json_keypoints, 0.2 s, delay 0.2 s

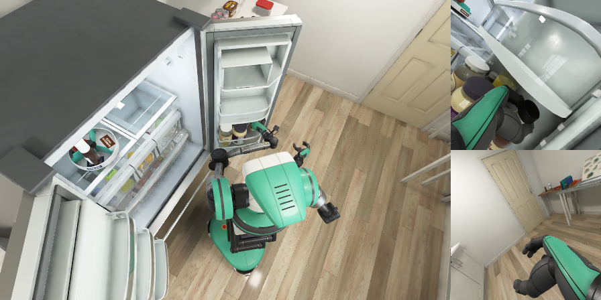R 409 -410 230, 91 0 -42, 0 -100 0, 54, tips 15 12 124, 24 81 125, 7 82 125, -10 40 66, -21 39 60. L 546 -114 442, 95 -28 -12, -30 -95 -12, 8, tips 14 -29 123, 22 -52 124, 8 -51 124, -10 -42 57, -21 -40 52. Base. Camera -319 283 1615, 47 -11 -87, -16 -99 4
{"right": {"points": [300.0, -409.9, 281.1, 408.9, -373.0, 230.3, 408.6, -447.3, 230.1], "thumb": [15.0, 12.0, 124.5], "index": [24.1, 80.8, 125.3], "middle": [6.9, 81.6, 125.0], "ring": [-9.6, 40.1, 65.6], "little": [-21.4, 39.3, 59.7]}, "left": {"points": [432.2, -80.1, 456.2, 542.4, -127.2, 440.4, 550.6, -100.9, 443.6], "thumb": [14.2, -28.8, 123.0], "index": [21.8, -52.0, 124.1], "middle": [8.3, -51.2, 124.1], "ring": [-9.6, -41.8, 57.1], "little": [-21.4, -40.4, 52.1]}, "base": [0.0, 0.0, 0.000]}

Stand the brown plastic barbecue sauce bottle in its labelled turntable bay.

{"right": {"points": [299.5, -409.7, 281.1, 408.3, -372.8, 230.4, 408.1, -447.1, 230.2], "thumb": [15.1, 12.8, 124.5], "index": [24.1, 80.9, 125.2], "middle": [6.8, 81.7, 125.0], "little": [-21.2, 39.4, 59.7]}, "left": {"points": [363.8, -75.9, 436.7, 475.5, -118.4, 451.7, 480.3, -99.5, 456.2], "thumb": [18.3, -54.9, 114.0], "index": [20.3, -39.0, 118.8], "middle": [4.9, -40.8, 117.6], "ring": [-10.6, -42.7, 55.5], "little": [-21.2, -41.1, 51.1]}, "base": [0.0, -0.1, 0.000]}
